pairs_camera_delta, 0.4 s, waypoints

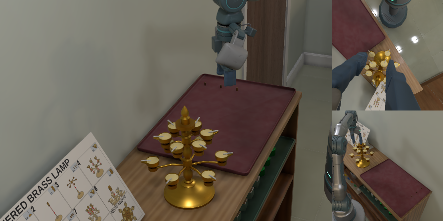R 177 -83 1549, 6 86 51, 21 48 -85, 50. Base. Camera 1961, -6 -86 -51

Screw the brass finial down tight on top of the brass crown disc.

done
